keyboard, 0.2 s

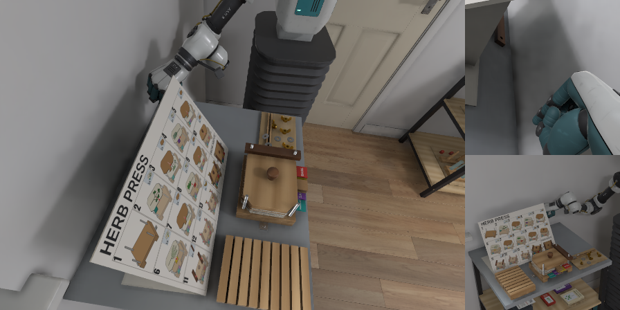R -182 499 545, -39 92 -6, -53 -27 -80, 0, tips 21 44 80, 18 48 125, 6 44 75, -10 40 67, -22 38 60. Base. Camera 608, 6 80 59, 100 -8 0

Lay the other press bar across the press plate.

> a2 f5 s9 k1 q4 j3
